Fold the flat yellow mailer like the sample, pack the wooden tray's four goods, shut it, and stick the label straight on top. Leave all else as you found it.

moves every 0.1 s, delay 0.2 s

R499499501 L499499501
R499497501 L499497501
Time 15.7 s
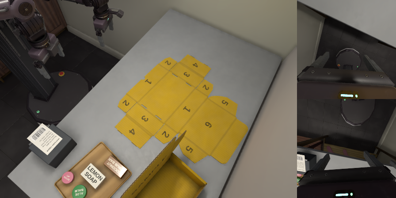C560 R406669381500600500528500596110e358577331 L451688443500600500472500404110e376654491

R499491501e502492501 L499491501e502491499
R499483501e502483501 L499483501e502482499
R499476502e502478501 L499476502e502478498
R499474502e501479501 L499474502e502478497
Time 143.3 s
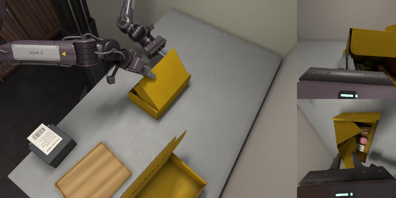C560 R505667368566575505437551558035e382614353 L531681399575514436435501424003e487630505

L499498500499501501519
hold
hold
hold
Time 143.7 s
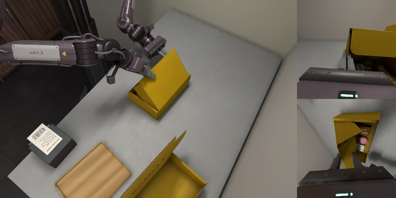C560 R505667368566575505437551558035e383614353 L531681399575515436435501424003e487630505

hold
hold
L497503504501501502500
L493508508505500506500
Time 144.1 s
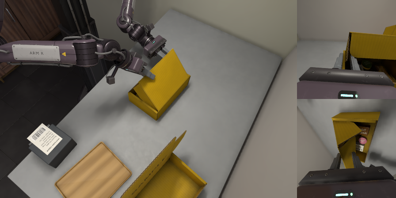C560 R505668368565576505437550558034e383614353 L530680399575514435434500425022e487630505

L484507517507500507500
L473499529506500506500
L474495529503500504500
L486497515501500502500
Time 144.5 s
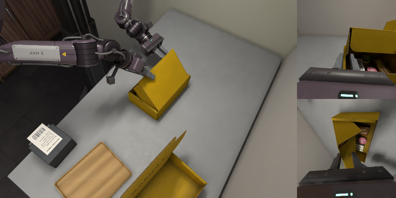C560 R505668368565576506436550558034e383614353 L525682404573525436434500425022e487629510

hold
hold
hold
hold
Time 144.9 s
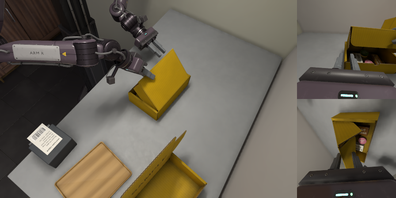C560 R505668368565576505436550559034e383615353 L520681410572528437434500425022e485626516

hold
L501500501
hold
hold
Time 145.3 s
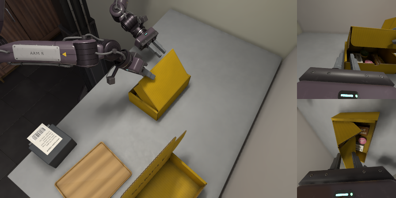C560 R505668368565576506436550559034e383615353 L520681410572528437434500425022e485626516

hold
R496505503501500501494
R493509506502499502500
R491513507502498503500
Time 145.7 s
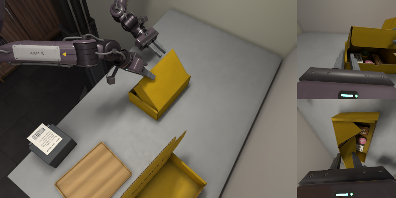C560 R505668368565576506436550559034e383615353 L520682410572528437434500425022e485626516

R492515507503498504500
R492517507503499504500
R493516507503499504500
R493516506503499503500
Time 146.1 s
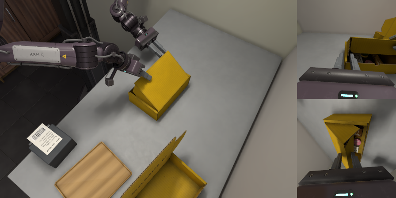C560 R501674371562578510433545559030e382615354 L520682410572528437434500425022e485626516

R495514504502499503528
R496511503502499503500
R497507502
R497505503
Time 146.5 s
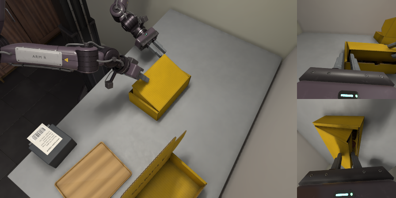C560 R499680373558580514430540559030e382616355 L520682410572528437434500425022e485626516

R496503505
R494502506
R493503506
hold
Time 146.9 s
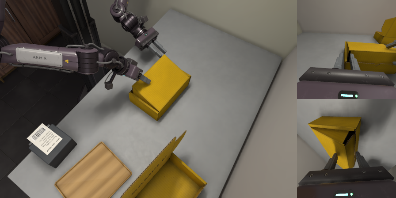C560 R497682374557581515430539559058e382616355 L520682409572528437434500425022e485626516

R498501501
hold
hold
R498507502500502501500
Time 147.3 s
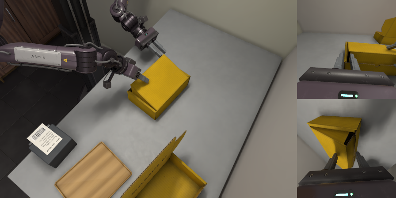C560 R496683375558580515430539559058e381616356 L520682410572528437434500425022e485626516

R497514503500503501500
R497516504500502500500
R498515503500501500500
R499514502
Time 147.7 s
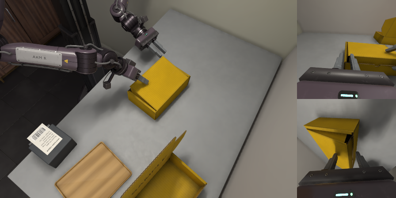C560 R496685376557581513431539561058e381616357 L520682410572528437434500425022e485626516

R499511501
R499506501
hold
hold
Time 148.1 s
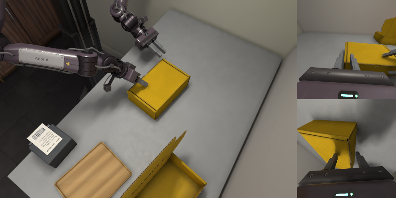C560 R495692376558581513432539561058e381618359 L520682410572528437434500425022e485626516

hold
R498493502
R495485501
R486473495
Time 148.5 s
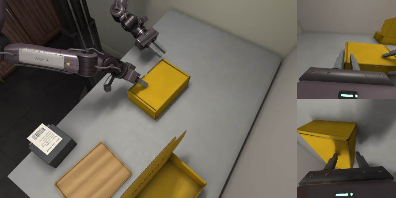C560 R495692376558581513431539561058e381618359 L520682410572528437434500425022e485626516

R475466487 L500498501501501500478
R471473473497500497500 L501490497505505503500
R473484461494501495468 L504482491509510506500e531486515
R477494454493501493500 L508484485511513507500
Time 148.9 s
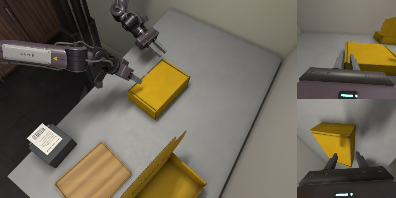C560 R488680372558581512432540561058e374611355 L521681409571530436433501426022e486626517

R479499452491501492500 L510491481512514507500
R475502454490502491500 L511497478512514507500
R468503459490502491500 L510502477511514507500
R460503469490502491500 L510504477511513507500
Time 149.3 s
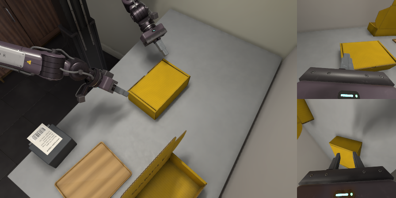C560 R477678352566575502438554557032e362597349 L524675402554548431419505441000e499620521

R454503479490502491500 L510504477512513508500
R450504489490502492500 L510505478512513508500
R449504494491502492500 L511505479512513507500
R448503497491502491500 L511505479512514507500
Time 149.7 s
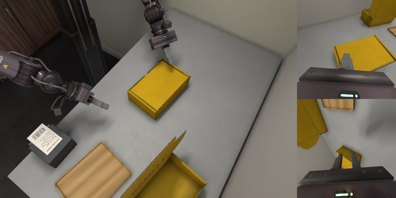C560 R461679340575566491446568550026e354581348 L528677392536563431410504456000e511618516

R448504497490502491500 L509505481511513507500
R448504497490502491500 L504502489507508505500
R447504498490502491500 L500500498
R447503499490502491500
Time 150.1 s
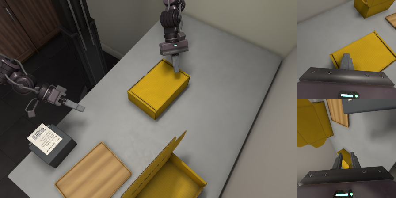C560 R436681336583552480458582539026e351574348 L534679382515578439403501476000e518619504

R447503499491503491500
R448504498491503491500
R449504497490502491500
R449503496490502491500
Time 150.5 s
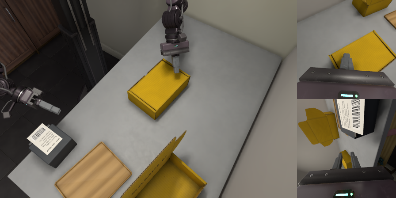C560 R412682335588537471471592527026e346580357 L534679382514579440403500477000e519619502

R450502497491502492500
R452504496492501493500e507544554
R454507495493501494500e519548553
R473514489496502497500e528544527
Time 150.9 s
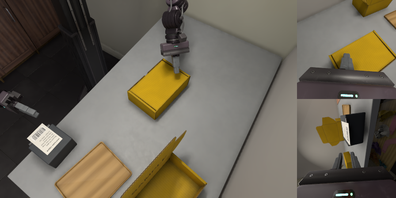C560 R390684333591521465483598514026e343594375 L534680381514579440403500477000e519619501

R500521480e532533498
R511516480e522519489
R506506491e508506494
Re500500499
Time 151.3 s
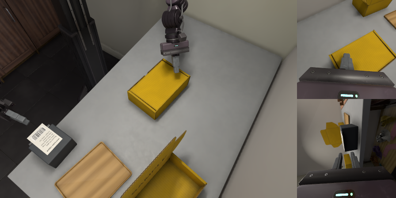C560 R382690326592515463488599509026e353613387 L534679382514579440403500477000e519619501

R499499502500500500500
R499499502
hold
hold
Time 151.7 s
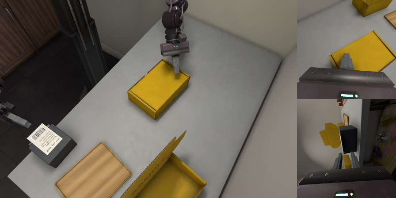C560 R383692325591515463488599510026e356614386 L534680382514579440403500477000e519619501

hold
hold
R501499501
hold
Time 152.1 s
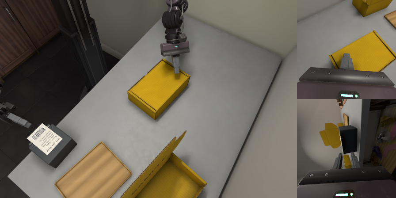C560 R383692325591515463487599510026e356614386 L534680381514579440403500477000e519619501

hold
hold
R516495488500500501500
R531490478
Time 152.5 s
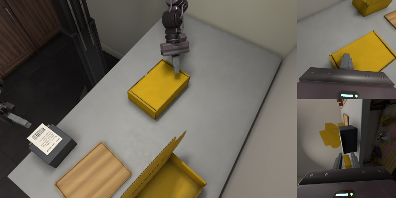C560 R383692325591515463487599510026e356614386 L534680382514579440403500477000e519619501

R529492481500500501500
R519497489
R509499496
hold
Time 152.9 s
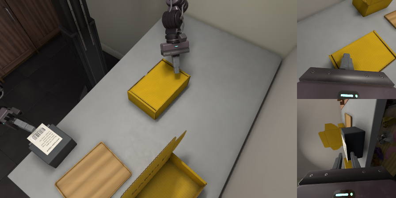C560 R394689317591517463486598510026e353609379 L534680381514579440403500477000e519619501

hold
R500499501499500500474
hold
R500499501500500500500
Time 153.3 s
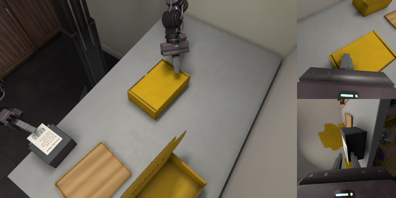C560 R395689317591517463486599510026e353609377 L534680382514579440403500477000e519619502

hold
hold
R500499501
hold
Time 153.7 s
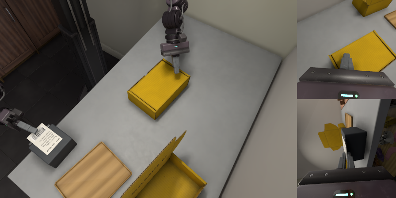C560 R395689317591517463486599509001e353609377 L534680381514579440403500477000e519619501

hold
hold
R499496501
R498489502
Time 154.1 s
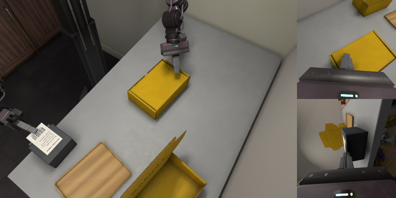C560 R395689317591516462487599509000e353609377 L534680382514579440403500477000e519619501

R497478503
R495470507
R498466516
R504467525500501500500
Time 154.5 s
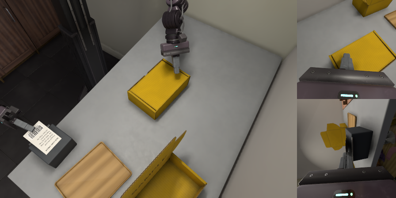C560 R395682317591517462486599510000e348603375 L534680381514579440403500477000e519619501

R520478527
R536489524499501499500
R544496521499501499500
R545499520
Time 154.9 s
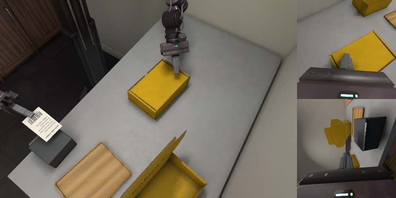C560 R400671327591517461486598510000e342586368 L533680382514579440403500477000e519619501

R545500521500501500500
R544500521
R544499520
R544499520500501500500
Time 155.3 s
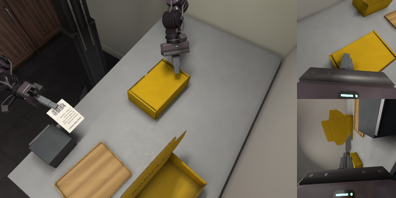C560 R420671335590517459486599510000e343585364 L534680381514579440403500477000e519619501

R544500520
R544500520500501500500
R544500520
R544500520500501500500
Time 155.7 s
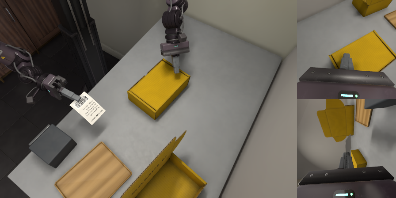C560 R437671342589517458486599510000e345591366 L534680382514579440403500477000e519619501

R544500520
R544499520
R544500520500501500500
R544500520
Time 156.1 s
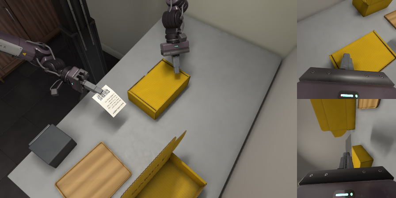C560 R460671352588516456487599510000e349602371 L534680382514579440403500477000e519619501

R543500520500501500500
R543500519
R543500520501501500500
R543500521
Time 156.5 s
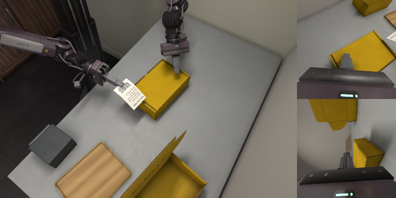C560 R477671359588516455487599510000e358614378 L534680382514579440403500477000e519619501

R541502524500501501500
R539504527
R535506531500501500500
R530507531
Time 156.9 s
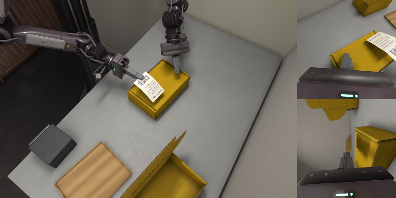C560 R499672370587517453487599511000e372625387 L534680382514579440403500477000e519619502

R518504520
hold
R498500500
hold
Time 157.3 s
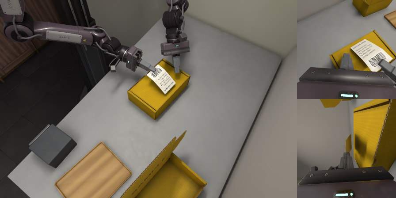C560 R510675380586517453487599511000e384631396 L534680382514579440403500477000e519619502

hold
hold
R498499500
R497499500500501500500
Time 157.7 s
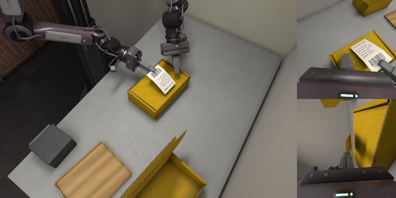C560 R510675380587517453487599511000e384631396 L534680382514579440403500477000e519619502

hold
hold
hold
R498505502500501500500
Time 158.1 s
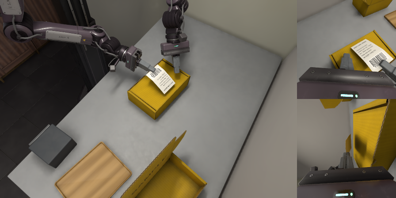C560 R509675380586517452487598511000e384631396 L534680382514579440403500477000e519619502

R497512504500502500500 L498499498
R497516504 L492499488
R496517503 L485500476
R496515502 L480507471
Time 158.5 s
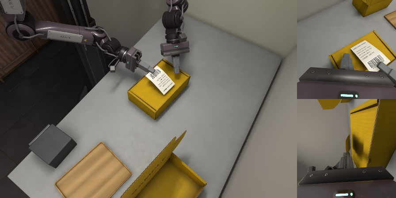C560 R509678381585517451487598511000e385631398 L534680381514579440403500477000e518619501

R496513501 L479514473
R497510501 L484517482e496505480
R498507502 L490515491
R499504502 L496511497
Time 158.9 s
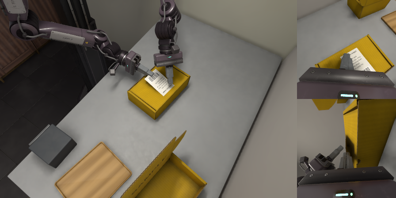C560 R508685382585517451487598512000e387632400 L525684369514579440403500478000e516623491

L498508500
hold
hold
R499498500500500500514
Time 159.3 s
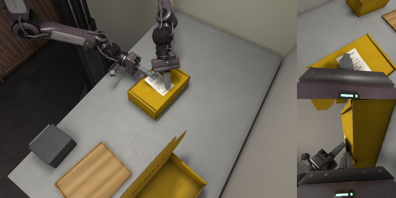C560 R508687382585517450487599511000e388632401 L524688367514578440403500477000e515624488

R499496501
R499496501
R498496501
hold
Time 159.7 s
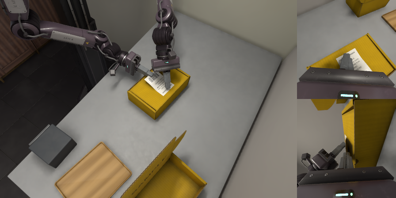C560 R508686382585517450487599511005e388632401 L524688367514578440403500477000e515624488

hold
hold
R489499504
R479497506
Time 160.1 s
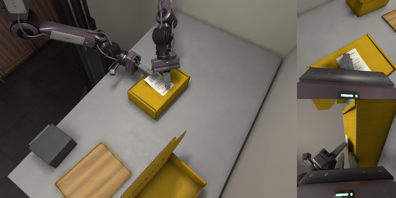C560 R507685382585517451487598511014e388632401 L524688367514578440403500477000e515624488

R468494503
R461491496500500499540 L499502501
R460489486500500499540 L497496503
R463489476500500500540e470485476 L493491505
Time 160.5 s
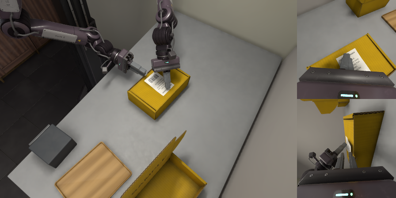C560 R497683383585517450487598512014e380630400 L524688367514578439403500477000e515624488

R465489472500500500540 L485492511
R465489473500500500540 L478500518
R465489473499501499540 L483506514
R465489473499501499532 L493509507
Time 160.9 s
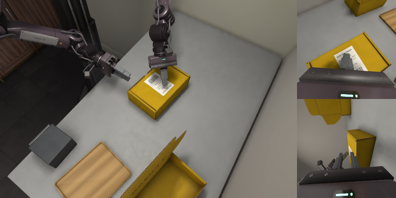C560 R481679373585517451487598512031e366623391 L520686371514579440403500478000e514624491

R466489473500500500500 L499507502
R469490474 L500501500
R481494484 L498496502
L494491506
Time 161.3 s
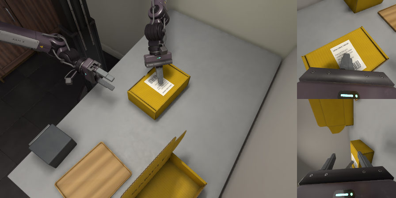C560 R467674362585517450487598512070e355612381 L517688373514578440403500477000e513624494

L485492514
L477499522
L481506518
L492509508
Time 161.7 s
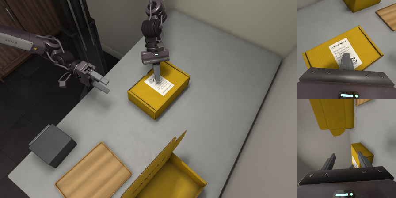C560 R463673358585517450487598512070e352608378 L512686377514579440403500477000e513624497

L498507501
hold
hold
hold
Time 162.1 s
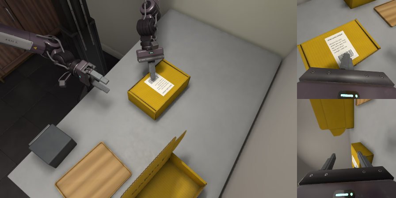C560 R462673358585517450487598512070e352609379 L508689380514579440403500477000e512624501

hold
hold
hold
hold
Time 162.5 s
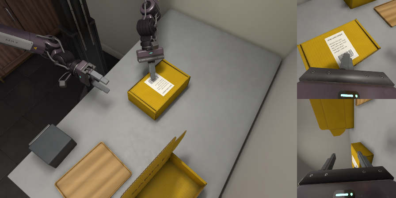C560 R462673358585517450487598512070e352609379 L508689380514579440403500477000e512624501

hold
L502484502501495501540e502499500
L504467503502490501540
R499499502 L508458501502488501540
